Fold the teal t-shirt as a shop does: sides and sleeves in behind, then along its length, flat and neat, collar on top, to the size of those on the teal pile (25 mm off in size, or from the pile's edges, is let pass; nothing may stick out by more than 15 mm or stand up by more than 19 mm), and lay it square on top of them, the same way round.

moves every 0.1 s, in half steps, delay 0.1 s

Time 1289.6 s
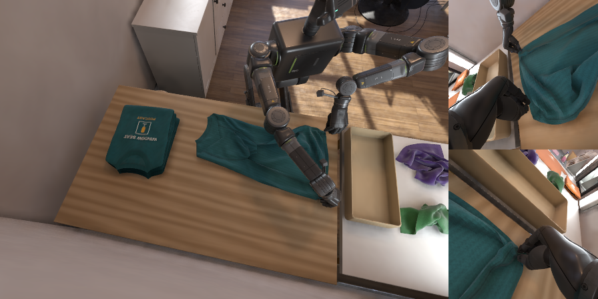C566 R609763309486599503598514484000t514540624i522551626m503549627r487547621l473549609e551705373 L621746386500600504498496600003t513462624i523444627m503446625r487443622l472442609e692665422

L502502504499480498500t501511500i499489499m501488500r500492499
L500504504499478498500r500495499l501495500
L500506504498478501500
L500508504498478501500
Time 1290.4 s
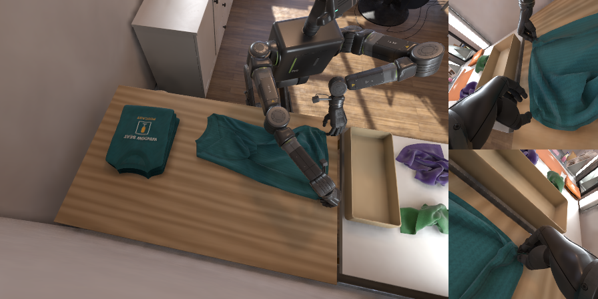C566 R609763309486599503598514484000t514540624i522551626m503549627r487547621l473549609e551705373 L622749387499600503467497595031t514476624i522430626m504431625r487430621l473429609e685666416

L500514504500476500500e477508483
L500516504499476498500
L500516504497478499500
L500518504499482498500
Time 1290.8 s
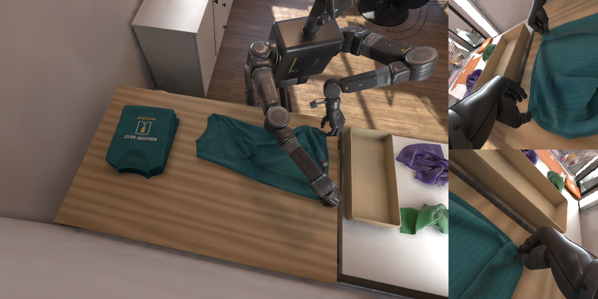C566 R609763309486599503598514484000t514540624i522551626m503549627r487547621l473549609e551705373 L622753387499600502451498587030t514476625i521430626m504431625r487430621l473429609e680668412

L500522504500488500500
L498528505500492500500
L498532505500494500500
L497532504
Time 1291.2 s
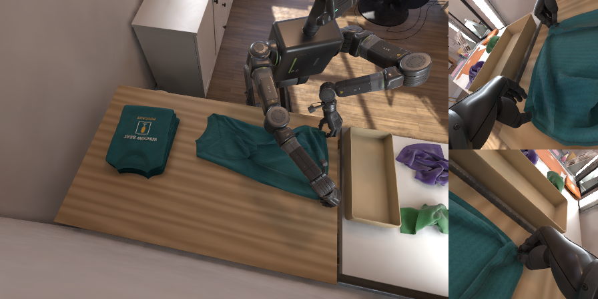C566 R609763309486599503598514484000t514540624i522551626m503549627r487547621l473549609e551705373 L622758388499600501442498581030t514476625i521430626m504431625r487430621l473429609e677672409

L499528503500498500500
L499516503e493508495
hold
hold
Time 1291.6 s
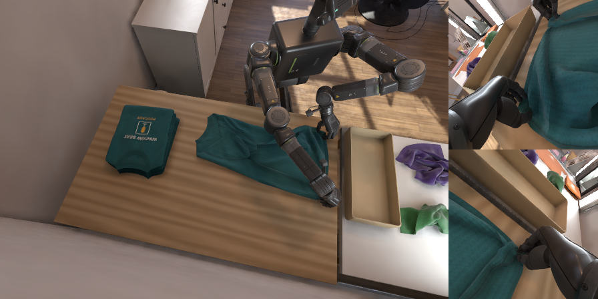C566 R609763308486599503598514484000t514540624i522551626m503549627r487547621l473549609e551705373 L622764388499600502440498580030t515476625i521430626m504431625r487430621l473429609e675676406

hold
hold
L499500503t501496500i500504500m500503500r500502500l500503500e506510499
L497500504t501494500i500507500m500505500r500504500l500505500e508518498
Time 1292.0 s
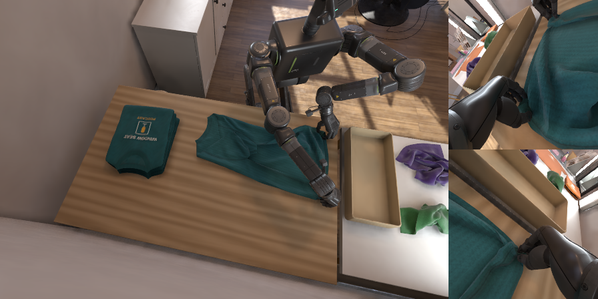C566 R609763309486599503598514484000t514540624i522551626m503549627r487547621l473549609e551705374 L622764388499600501441498580030t515475625i521430626m504431625r487430621l473429609e675676406

L497500506t500494500r500504500e505524497
L497500506t500494499i500507499m500505500r500504500l500505500e508520498
Lt500495499i500507499m500505500r500504500l500505500
L497500504t500495500m500505500r500504500l500505500
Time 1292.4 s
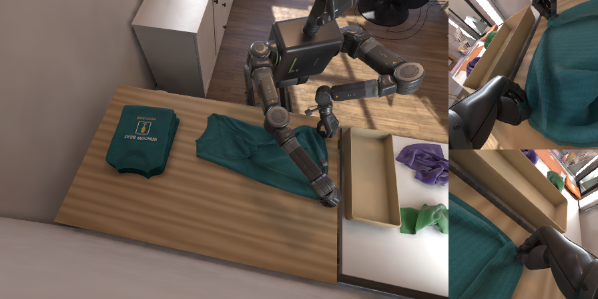C566 R609763309486599503598514484000t514540624i522551626m503549627r487547621l473549609e551705373 L621764389499600502441498580016t515469624i521438625m504437625r487435621l473435609e676680406

L497500506i500505500m500505500r500504500l500505500
L497500506t500497500i500504500m500505500r500504500l500505500
L497500506t500496500i500504500m500505500r500504500l500505500
L497500506t500496500i500505500m500505500r500504500l500505500
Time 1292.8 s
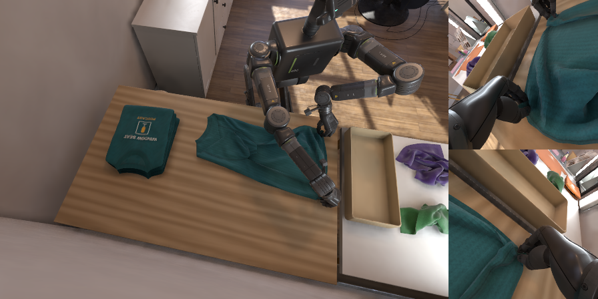C566 R609763309486599503598514484000t514540624i522551626m503549627r487547621l473549609e551705373 L621764390499600501440498580005t515464624i521444625m504443625r487440621l473441609e676680406

L497500506t500496500i500505500m500505500r500505500l500505500
L497500506t500495500i500506500m500505500r500505500l500505500
L497500506t500494500i500507499m500506500r500505500l500506500
Lt500493499m500506499r500505500
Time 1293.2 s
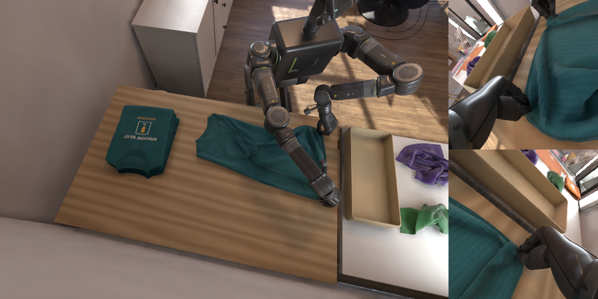C566 R609763309486599503598514484000t514540624i522551626m503549627r487547621l473549609e551705373 L620764391499600501440499580000t515462625i522447627m504448626r487446621l473447610e675680405

L497502504t501490497i499508498m500504498r500506500
L497502504t502475490i498515494m501507495
Lt504463482i497522490m501511494
Lt505460478i496523489m501512493
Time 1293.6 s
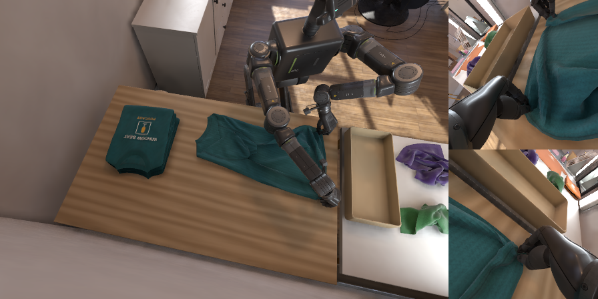C566 R609763309486599503598514484000t514540624i522551626m503549627r487547621l473549609e551705373 L620764391499600501441498580000t515461626i523449626m504448626r487453622l473451609e675680405

hold
hold
Lt505461479
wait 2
L502496504
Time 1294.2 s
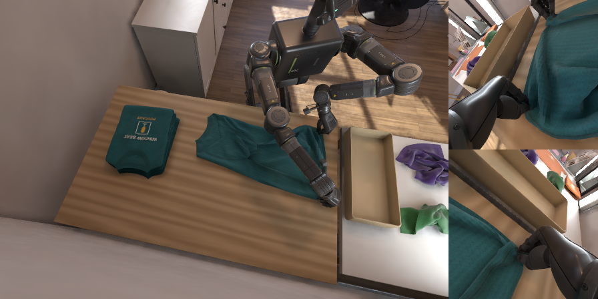C566 R609763309486599503598514484000t514540624i522551626m503549627r487547621l473549609e551705373 L620764391499600502441498580000t515459625i522447626m502451624r487453621l473451609e675681405

L505490504
L506486503
L506482503
L506480503
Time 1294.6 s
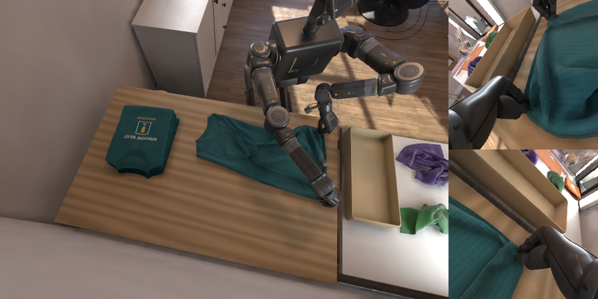C566 R609763309486599503598514484000t514540624i522551626m503549627r487547621l473549609e551705373 L621762392499600502441498580000t515459625i522447626m502452624r487453621l473451609e676680406

L508480502
L510480502
L511478499
L511478499497504499500
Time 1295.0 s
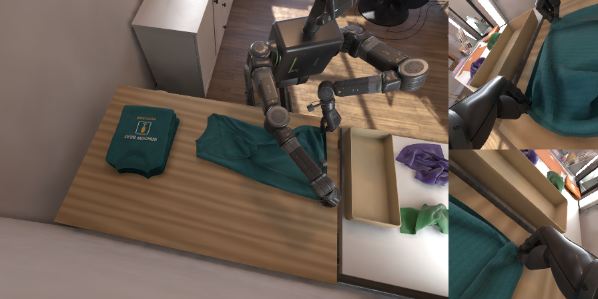C566 R609763309486599503598514484000t514540624i522551626m503549627r487547621l473549609e551705373 L623758391499600501441498580000t515459625i522447626m502452624r487453621l473451609e679676408

L511478499
L512480496500504500500
L513480495500504500500
L513482495499504498500e514480518
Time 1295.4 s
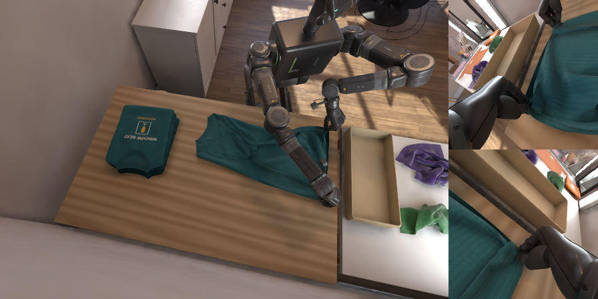C566 R609763309486599503598514484000t514540624i522551626m503549627r487547621l473549609e551705373 L626754390499600501443499582000t515459625i522447626m502452624r487453621l473451609e683673412

L513482495499504498500e517482516
L512482496
L509484495500502500500
L509488495
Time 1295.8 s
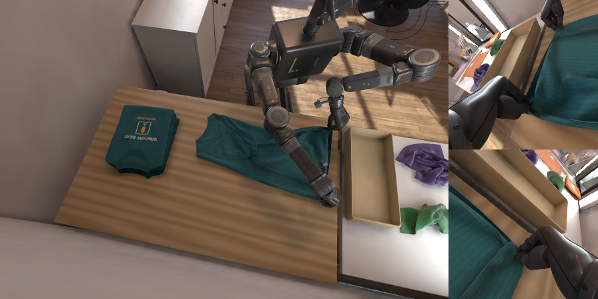C566 R609763309486599503598514484000t514540624i522551626m503549627r487547621l473549609e551705373 L628751389500600500445500583000t515459625i522447626m502452624r487453621l473451609e685671414

L507490496498502501500
Lm502509496
L503496501
hold
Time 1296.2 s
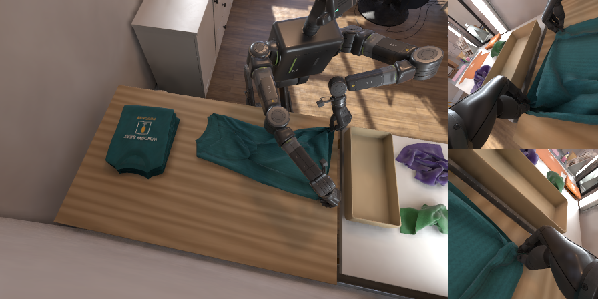C566 R609763309486599503598514484000t514540624i522551626m503549627r487547621l473549609e551705373 L629749388500600500446500584000t515459625i522447626m502453624r487453621l473451609e688670416

Li496525488
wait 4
L498498501
L498496501499502498500
L499492503
L500486504500504500500
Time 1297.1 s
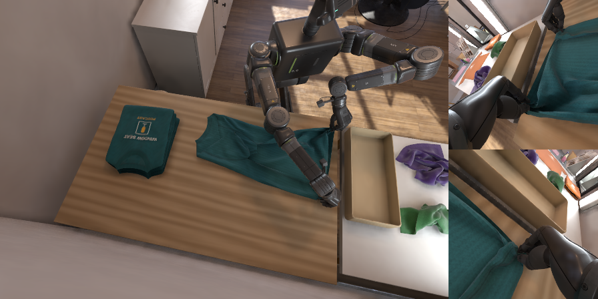C566 R609763309486599503598514484000t514540624i522551626m503549627r487547621l473549609e551705373 L630749388500600499447501585000t516459625i522447626m502453624r487453621l473451609e688670416

L500482504500506500500
L499480503500508500500
L499478503500508500500
L500478504500508500500
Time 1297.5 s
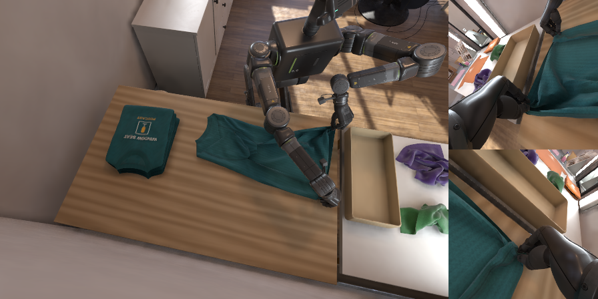C566 R609763309486599503598514484000t514540624i522551626m503549627r487547621l473549609e551705373 L630745388500600499451501587000t516459625i522447626m502453624r487453621l473451609e690667419

L500476504500508500500
L500476504500508500500
L498476505500508500500
L498478505500508500500e506484515
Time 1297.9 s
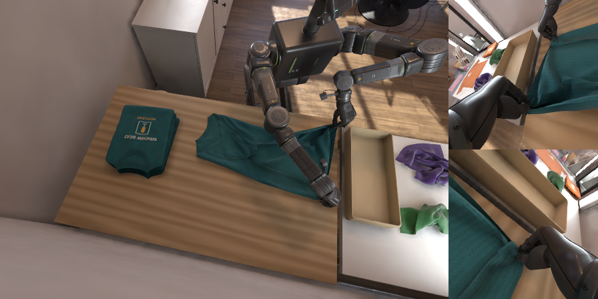C566 R609763309486599503598514484000t514540624i522551626m503549627r487547621l473549609e551705373 L630741389500600499456501590000t516458625i522447626m502453625r487453621l473451609e692666421

L499480503500506500500
L499482503500506500500
L499484503500506500500
L500488504
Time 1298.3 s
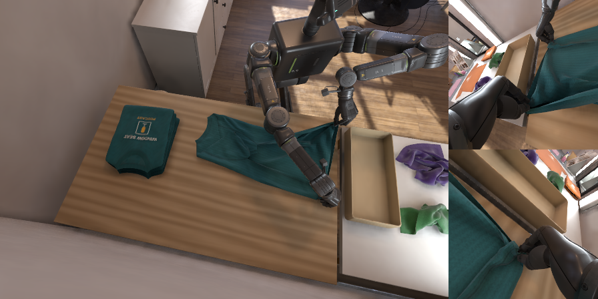C566 R609763309486599503598514484000t514540624i522551626m503549627r487547621l473549609e551705373 L630737389500600499460501592000t516458625i522447626m502453625r487453621l473451609e693663424

L499492503
hold
hold
hold
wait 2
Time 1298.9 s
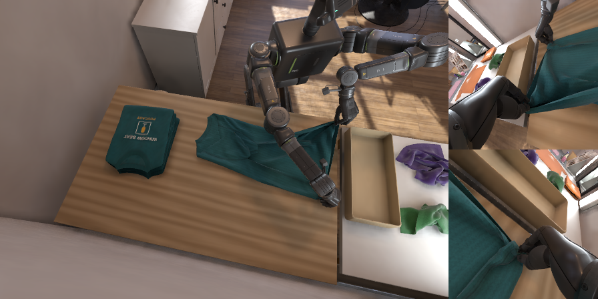C566 R609763309486599503598514484000t514540624i522551626m503549627r487547621l473549609e551705373 L630736390500600500461500592000t516458625i522447626m502453625r487453621l473451609e694662425

hold
L498494501500504500500
L497490499500506500500
L496486497500508500500
L495484498500510500500
L494482497500510500500
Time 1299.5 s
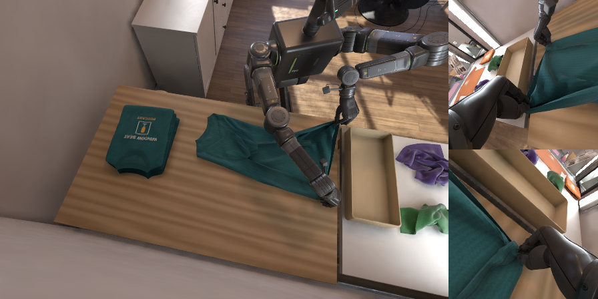C566 R609763309486599503598514484000t514540624i522551626m503549627r487547621l473549609e551705373 L629734389500600500465500594000t516458625i522447626m502453625r487453621l473451609e695662426

L493480495500510500500
L491478496500512500500
L491478496500512500500
L490478494500512500500
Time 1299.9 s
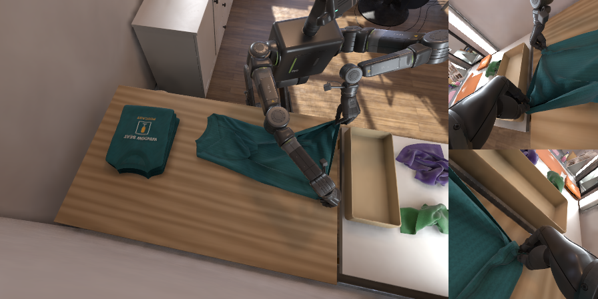C566 R609763309486599503598514484000t514540624i522551626m503549627r487547621l473549609e551705373 L628731388500600500473500596000t516458625i522447626m502453625r487453621l473451609e696661428

L489476492500514500500
L489474492500514500500
L489474492500514500500
L486474491500514500500
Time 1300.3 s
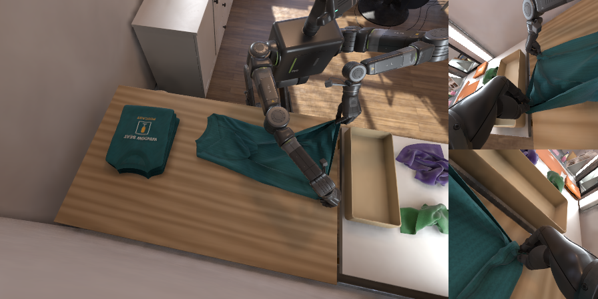C566 R609763309486599503598514484000t514540624i522551626m503549627r487547621l473549609e551705373 L626725386500600500484500599000t516458625i522447626m502453625r487453621l473451609e697660429

L486474491498514501500e497490506
L485474492497514499500
L485474492497512499500
L484474491498512501500
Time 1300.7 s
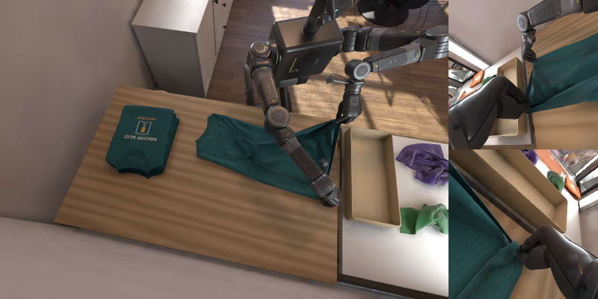C566 R609763309486599503598514484000t514540624i522551626m503549627r487547621l473549609e551705373 L623721384500600499493501600000t516458625i522447626m502453625r487453621l473451609e697658430

L483474489498512501500
L485474490500512500500
L484474491500512500500
L484474491497510499500
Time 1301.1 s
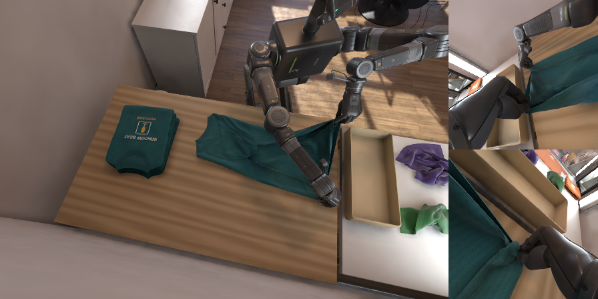C566 R609763309486599503598514484000t514540624i522551626m503549627r487547621l473549609e551705373 L620716381500600499502501600000t516458625i522447626m502453625r487453621l473451609e696657430

L485478492497510499500
L485478492498510501500
L486480491498508501500
L486480491498508501500
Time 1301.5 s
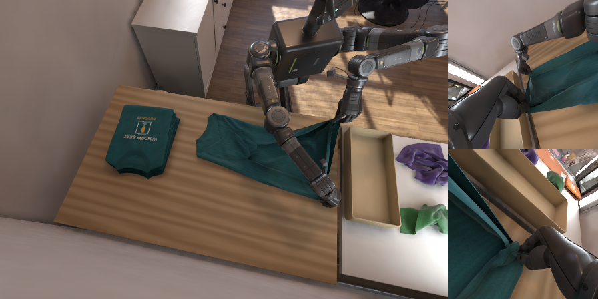C566 R609763309486599503598514484000t514540624i522551626m503549627r487547621l473549609e551705373 L617711379500600497510503600000t516458625i522447626m502453625r487453621l473451609e695657430

L487482493500508500500
L488484495500506500500
L488486495498506501500
hold
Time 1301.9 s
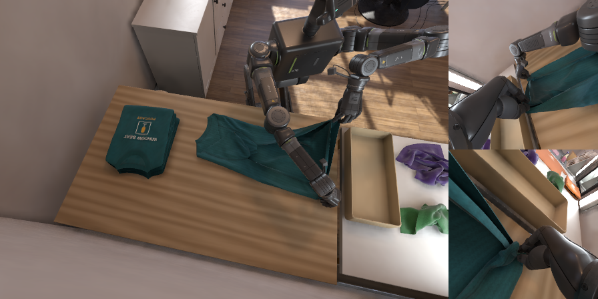C566 R609763309486599503598514484000t514540624i522551626m503549627r487547621l473549609e551705373 L614708377499600497515503599000t516458625i522447626m502453625r487453621l473451609e693656429

L498496501
hold
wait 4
L505502504
L509506509
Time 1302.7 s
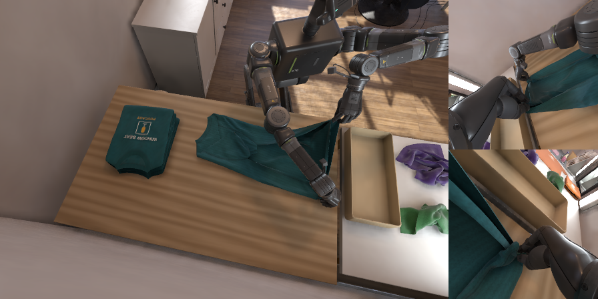C566 R609763309486599503598514484000t514540624i522551626m503549627r487547621l473549609e551705373 L613707376499600496516504599000t516458625i522447626m502453625r487453621l473451609e693656429

L512510510
L513512511499502498500
L513512511
L514514513e513504511
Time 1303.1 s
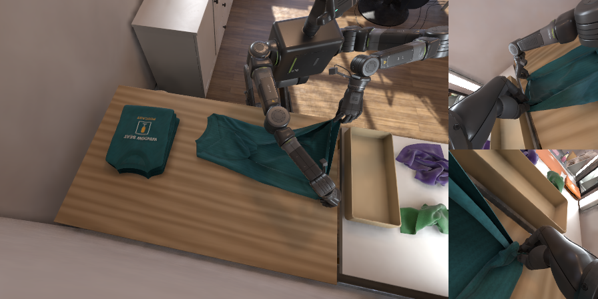C566 R609763309486599503598514484000t514540624i522551626m503549627r487547621l473549609e551705373 L616709378499600496517504598000t516458625i522447626m502453625r487453621l473451609e696658430

L514516513
L516516514500502500500
L516518514
L516520514502502499500
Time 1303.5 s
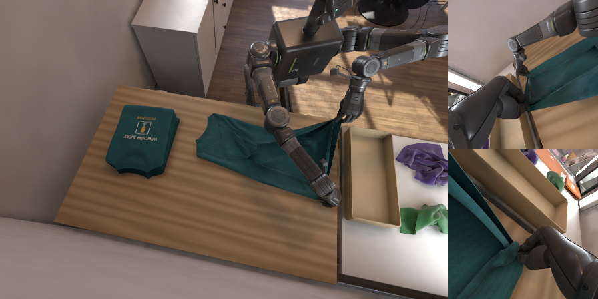C566 R609763309486599503598514484000t514540624i522551626m503549627r487547621l473549609e551705373 L620713380499600496518504598000t516458625i522447626m502453625r487453621l473451609e699659432

L516522514
L516524514500502500500
L517524516
L517524516
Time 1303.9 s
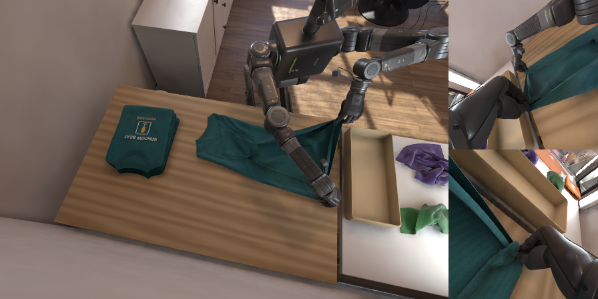C566 R609763309486599503598514484000t514540624i522551626m503549627r487547621l473549609e551705373 L624719383499600496519504598000t516458625i522447626m502453625r487453621l473451609e703663434

L515526515
L515528515502502499500
L515528515
L515530515502500499500e512514510
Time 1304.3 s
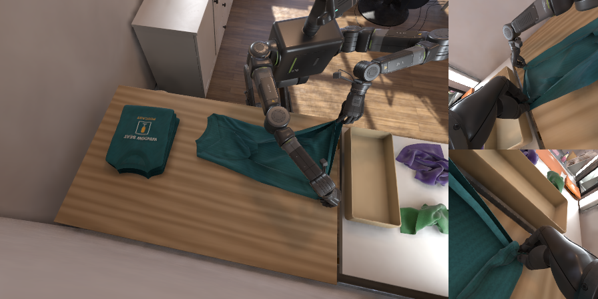C566 R609763309486599503598514484000t514540624i522551626m503549627r487547621l473549609e551705373 L628726386499600497520503598000t516458625i522447626m502453625r487453621l473451609e708668437

L512528514502500499500
L512528514502500499500
L511528512502500499500
L510528511502500499500
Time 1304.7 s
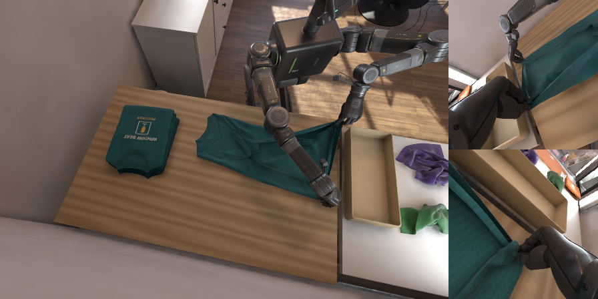C566 R609763309486599503598514484000t514540624i522551626m503549627r487547621l473549609e551705373 L630732389500600498520502598000t516458625i522447626m502453625r487453621l473451609e710671439

L509528509502500499500
L506528508
L506526506502498499500
L505524504502496499500
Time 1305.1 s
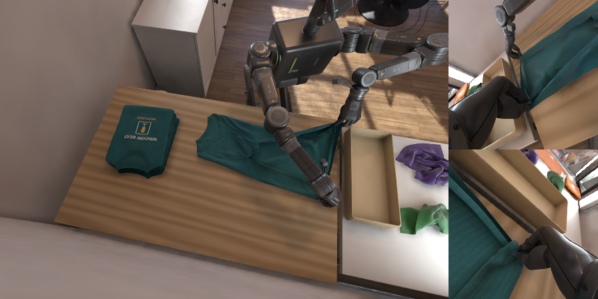C566 R609763309486599503598514484000t514540624i522551626m503549627r487547621l473549609e551705373 L632738390500600499520501598000t516458625i522447626m502453625r487453621l473451609e712675439

L504524503500494500500
L501522502500494500500e500510491
L501520502500494500500e499506494
L501518502
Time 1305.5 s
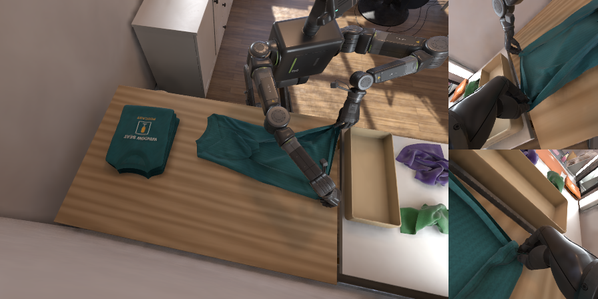C566 R609763309486599503598514484000t514540624i522551626m503549627r487547621l473549609e551705373 L633744390500600500516500599000t516458625i522447626m502453625r487453621l473451609e712678438

L501518502500496500500
L501514502
L501508502
hold
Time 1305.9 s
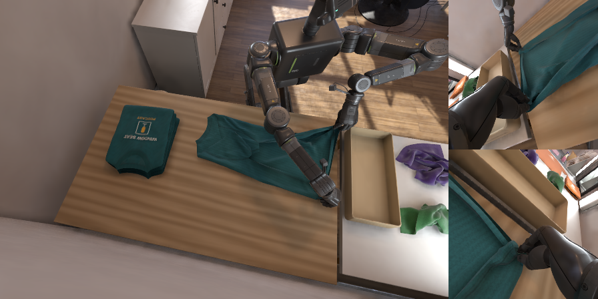C566 R609763309486599503598514484000t514540624i522551626m503549627r487547621l473549609e551705373 L634748390500600500513500599000t516458625i522447626m502453625r487453621l473451609e712680437

hold
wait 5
L498494496500496500500
L498490492500490500500
L498486488499488498500
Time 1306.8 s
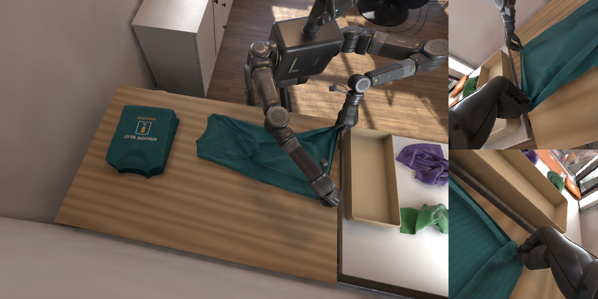C566 R609763309486599503598514484000t514540624i522551626m503549627r487547621l473549609e551705373 L634747390499600500511500599000t516458625i522447626m502453625r487453621l473451609e712680437

L499486485499488498500
L498484483500486500500
L498484483500484500500
L499484480500484500500
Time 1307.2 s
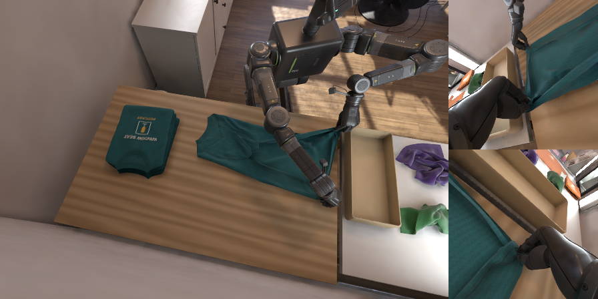C566 R609763309486599503598514484000t514540624i522551626m503549627r487547621l473549609e551705373 L634744386500600500501500600000t516458625i522447626m502453625r487453621l473451609e709678434

L498484479500484500500
L497484477500482500500
L494486476499482498500e476484476
L494488476499482498500e473484476
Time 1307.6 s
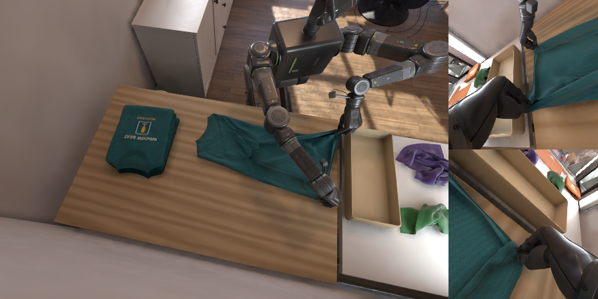C566 R609763309486599503598514484000t514540624i522551626m503549627r487547621l473549609e551705373 L634742381500600500488500599000t516458625i522447626m502453625r487453621l473451609e706676430

L494488476500480500500
L494488476500482500500
L494490476500482500500
L493490479500482500500
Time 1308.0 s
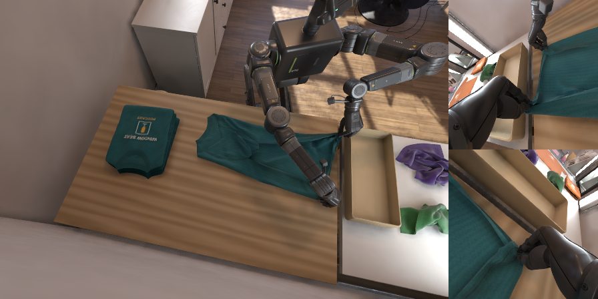C566 R609763309486599503598514484000t514540624i522551626m503549627r487547621l473549609e551705373 L633739375500600500473500596000t515457624i522447626m502453625r487453621l473451609e699673424

L493492479499484498500
L494492480499486498500
L495494482500488500500
L494494485498490501500
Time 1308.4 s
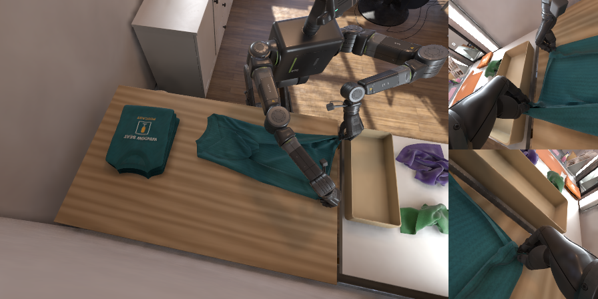C566 R609763309486599503598514484000t514540624i522551626m503549627r487547621l473549609e551705373 L632738371500600500463500593000t515457624i522447626m502453625r487453621l473451609e696673421

L496494488498490501500
L497496495500494500500
hold
hold
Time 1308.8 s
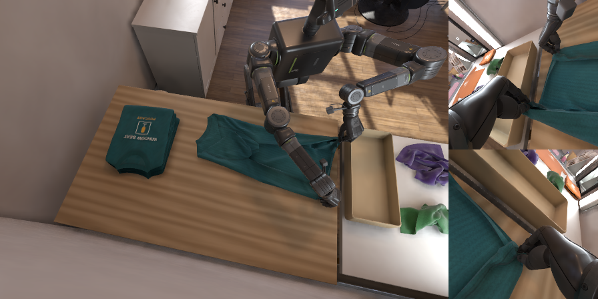C566 R609763309486599503598514484000t514540624i522551626m503549627r487547621l473549609e551705373 L631738368500600500458500591000t515457624i522447626m502453625r487453621l473451609e693673419

hold
hold
L498498501
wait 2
R502490504t505532484i497482492m502491494r500503501l499502501
R505480502499502498500t503511494i499500499m501507499r500509501l497511502
R508472502t501485500i499517501m500523501r498525501l498523501
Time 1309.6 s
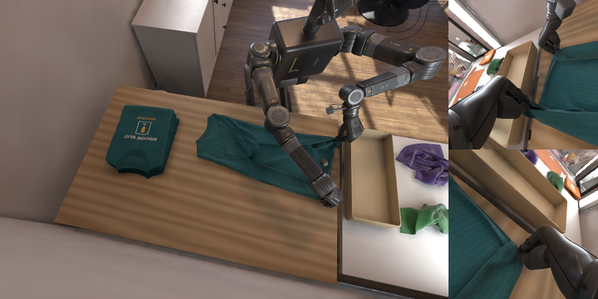C566 R610762309487599503598514484000t514541624i522551626m504550627r487548622l472550610e551705373 L631738368500600500458500591000t515457624i522447626m502453625r487453621l473451609e693673419

R509470504501502497500t501474501i500524500m500521500r499529501l500525500
R511468503500504496500t501470501i499523498m501517498r501520499l502516499
R512466501t500485500i499513498m501510498l502507499
R510470502499502498500t500496499i499504499m500506499l501505499
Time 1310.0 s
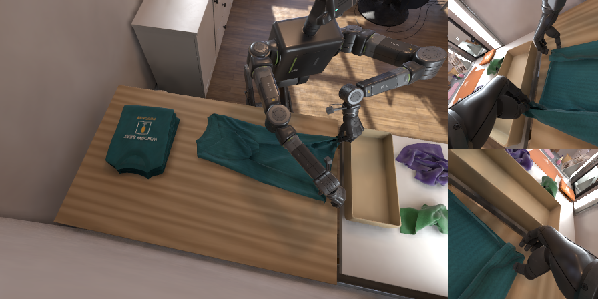C566 R612756308489599503598511482042t515517624i521575625m504572625r487577622l472575610e551702373 L631738368500600500458500591000t515457624i522447626m502453625r487453621l473451609e693673419

R509478504499502498500t500501500
R502486504
hold
Rt500501500
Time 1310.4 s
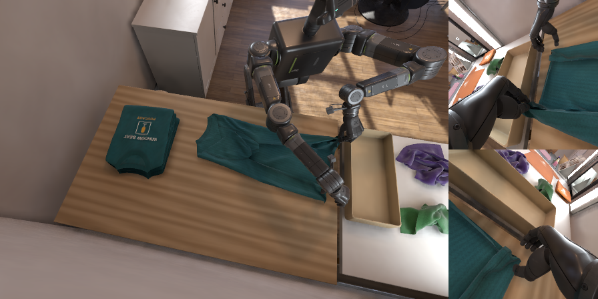C566 R614752308490599502598510480045t515517624i521577625m504577625r488577621l472580610e552700373 L631738368500600500458500591000t515457624i522447626m502453625r487453621l473451609e693673419

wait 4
R498498505
hold
hold
hold
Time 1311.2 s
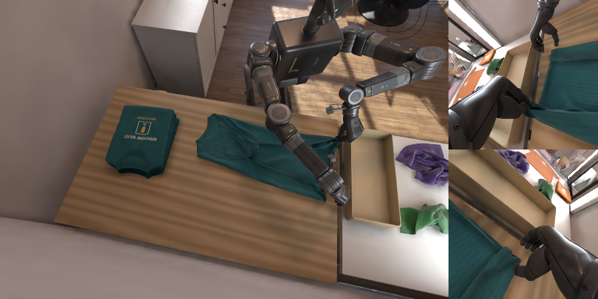C566 R614752308490599502598510480045t515517624i521577625m504577625r488577621l472580610e551700373 L631738368500600500458500591000t515457624i522447626m502453625r487453621l473451609e693673419

hold
R496494509t500494500i500506500m500506500r500506500l500506500 L500498504500502500500
R493492517501502497500t500493500i500507500m500507500r500508500l501505500 L500500509500506500500
R489490522m500506500l501505500 L499500512500508500500
R486490525503502496500 L499500512500508500500
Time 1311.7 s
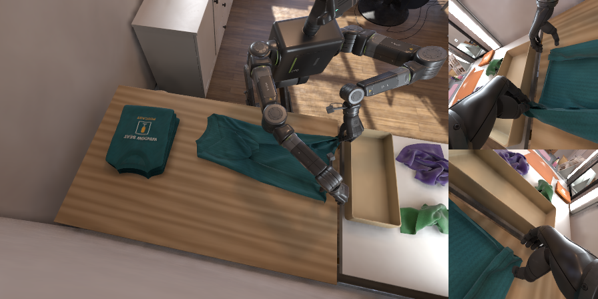C566 R613752310491600503597510480056t515512624i521583625m504583625r488583621l473585610e547700372 L631738369500600500461500592000t515457624i522447626m502453625r487453621l473451609e694673419

R485490528503504496500l500502500 L499500512500508500500
R486490530503504496500t500499500 L500502513500508500500
R485490531503504496500e453494497 L499502516500510500500e509496509
R485490531503504496500e452492503 L499502516500512500500
